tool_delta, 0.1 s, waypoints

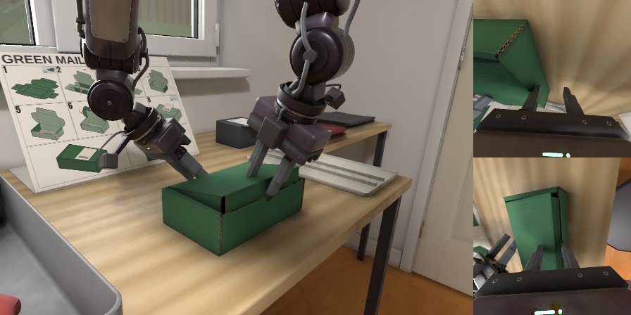R 50 186 490, -28 92 26, 68 39 -63, 36. L -71 223 592, 62 74 27, -59 21 78, 45. Base. Camera 276, 1 30 95, 100 -4 0

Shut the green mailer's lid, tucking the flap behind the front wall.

R499503506482500500511 L500500499500499500500 B500500500
